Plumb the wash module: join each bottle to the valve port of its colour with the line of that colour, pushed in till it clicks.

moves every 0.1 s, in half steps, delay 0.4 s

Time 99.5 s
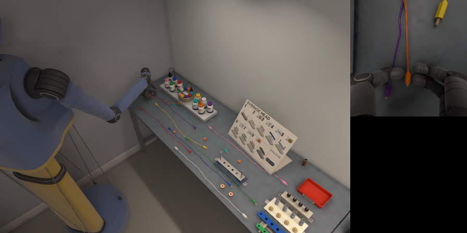C544 R405849675500600500434500425019t500478658i515520660m485520660e354788558

Rt500503500i500495500m500495500
Rt500503500i500495500m500495500
Rt500499499i500495500m500500499
Rt500498499i500495500
Rt500504498i500498499m500496498
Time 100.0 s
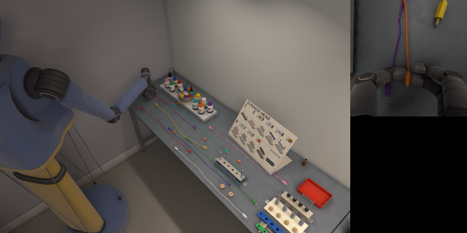C544 R405849675500600500434500425006t500484659i515513660m485513661e354788558

Rt500513493i500493495m500489495
Rt500520488i500488491m500483491
Rt500522485i500486491m500481489
Rm500480489
Rt500522484
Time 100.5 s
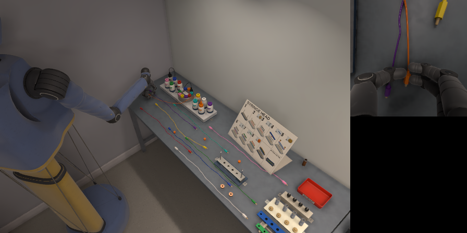C544 R405849675500600500434500425002t500485659i515507659m485512660e354788558

Ri500489494m500479490
hold
hold
Rt500523483i500489493m500478489
hold
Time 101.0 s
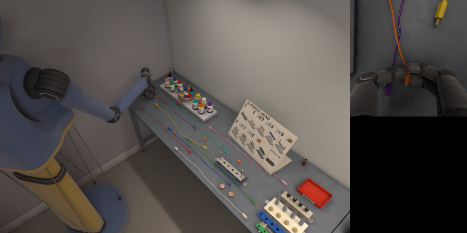C544 R406848675500600500434500425000t500487659i515503657m485512659e354788558

hold
R505484505497502495500
R514468509497502486500
R529446510498498474500t500524482i500488492
R542432505502496463500
R551426499505490458500
R556432492505486456500
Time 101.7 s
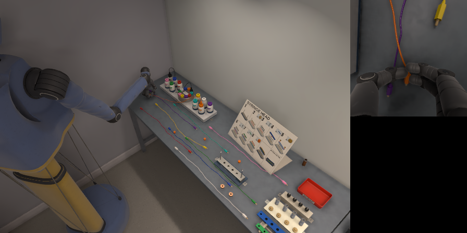C544 R408844677507600499433504426000t500487660i515503658m485512660e357787558

R559436487505482456500
R560442485503480456500
R560444483501480459500
R564446482497478460500e627424483
R564450482495478460500e620412495
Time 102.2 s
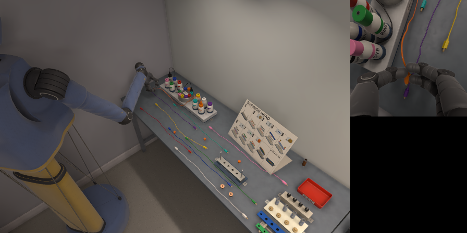C544 R422828676542590505447529420000t500487661i515503658m485512661e385783547

R570450481493480459500e622400494
R569456479490480461500e606396498
R571456479486482462500e595390506
R571460479484484463500e580390511
R567466479483486467500e563400519
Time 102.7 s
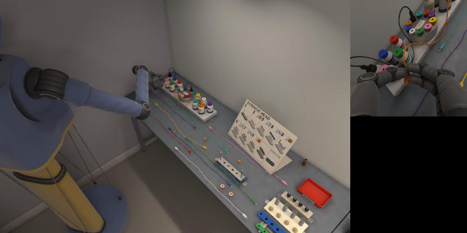C544 R440814672573567515480542412000t500487661i515503658m485512661e420762540

R569468479483486467500e550400524
R571472480481488467500e539406530
R573476480476490466500e529414531
R581482478472494467500
R590490479470496466500
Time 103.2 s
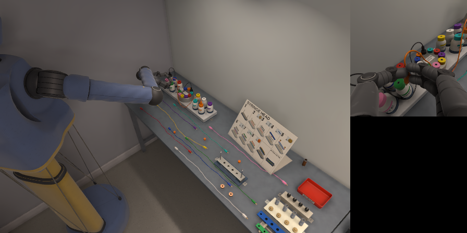C544 R460805667589540521508531405000t500487661i515503658m485512661e441732543

R584504484471498471500
R576518490475502479500
R556532496483506487500
R533540503491508496500
R513534505498508500500
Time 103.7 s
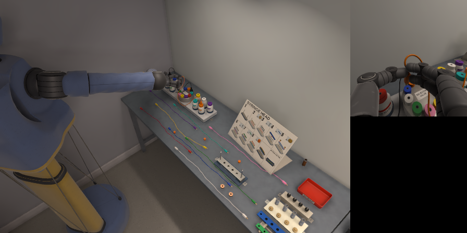C544 R484802662597516520520503402000t500487661i515503658m485512661e445713553

R500526502500506502500
R496514499
R496504499
hold
hold
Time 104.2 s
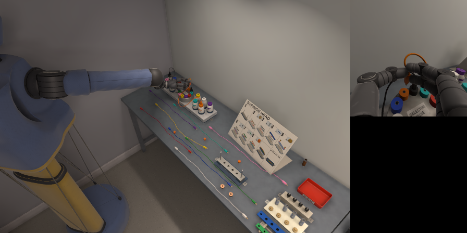C544 R494811662599511513514493401000t500487661i515503658m485512661e439717561

hold
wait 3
R496500499500500502500
R496504501499500504500
R494504501497500505500
R494504501
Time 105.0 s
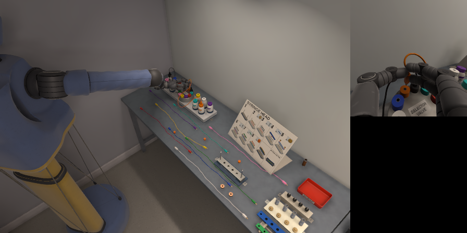C544 R494812663598512513514494401000t500487661i515503658m485512661e439718562

R496506501
R498508498
R499506496
R497506497
R498508498
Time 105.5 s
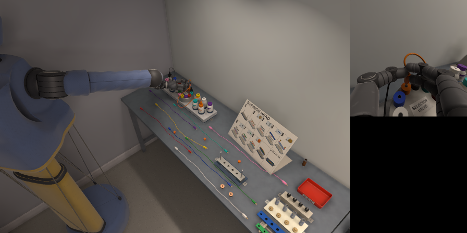C544 R493814663598515513514493401000t500487661i515503658m485512661e438719562

R498512498
R496512499
R496514499
R498516498
R498514498
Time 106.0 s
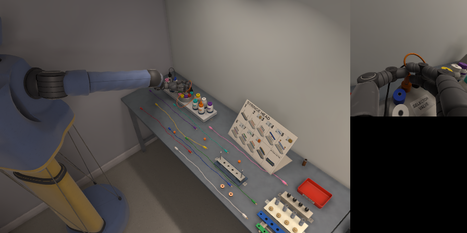C544 R493817663598515513514493401000t500487661i515503658m485512661e436720563

hold
R498514498
hold
hold
R498506500t500523482
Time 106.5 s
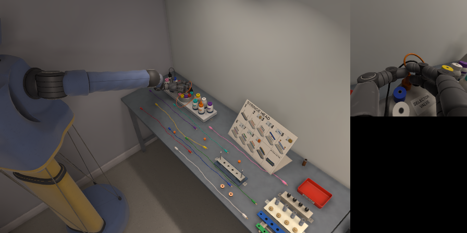C544 R493818663598515512514493401000t500487661i515503658m485512661e435721565

R498498500t500516488i500495495m500485492
Rt500500496i500509501m500500498
R498498500t500493498i500515502m500506499
Rt500492498i500516502m500506500
Rt500492500i500510502m500506501
Rt500494500i500503500m500503500
Rm500501500
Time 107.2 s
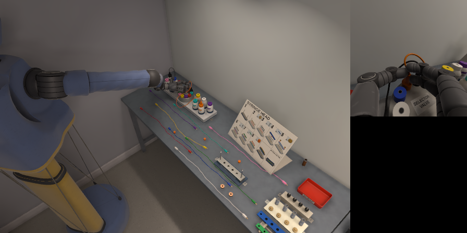C544 R493818663598515513514492401001t500487659i515507658m485513659e436720564

Rt500497501i500499500m500499500
hold
R492496500500500500500t500499501
hold
R492494500t500498500i500502500m500501500
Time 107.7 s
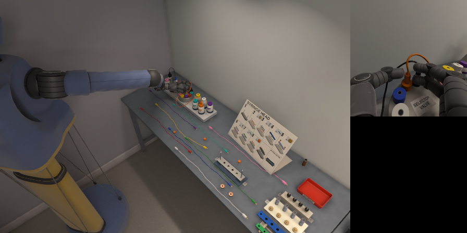C544 R494818663598515513514493401018t500478658i515519660m485519660e436720564

R489480494500498500500
R483464487505496503500
R478452476514494515500t500501500m500501500
R472448467522494528500t500502500
R472454463528498537500
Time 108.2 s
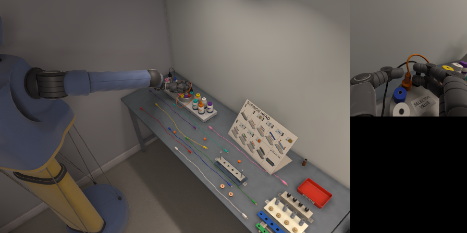C544 R493816663598515513514493401020t500477659i515520660m485519660e437719563

R472470463529500541500
R474482463530502543500e538500400
R474488463528506543500e531510405
R474492456526508544500
R473494453524510544500
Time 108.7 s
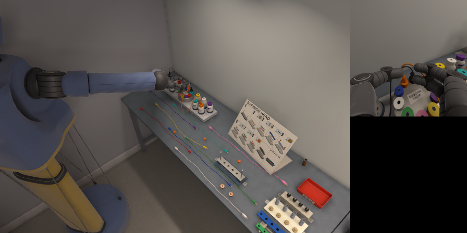C544 R486806655590537522516518403020t500478659i515520660m485520660e452712540

R473498449524514544500
R471500443522516546500
R472504438518518547500
R474506436514520546500
R471510431512522546500
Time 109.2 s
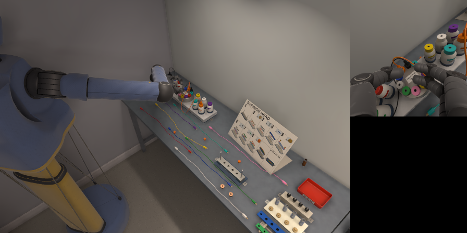C544 R478806643570566528492545411020t500478659i515520660m485520660e458715517

R470514427510524547500
R471516420508526545500
R470518417505528544500
R468522409501530543500
R465526405497530544500
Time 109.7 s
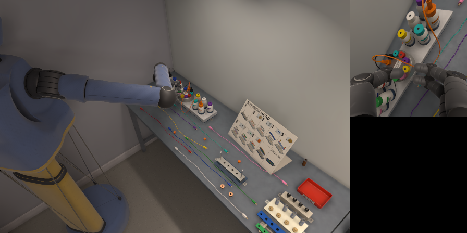C544 R472809627546585527460547421020t500478659i515520660m485520660e462708500

R464530401494530540500
R466534399492528537500
R465538395488526531500
R465540395486526528500
R467544403484522522500
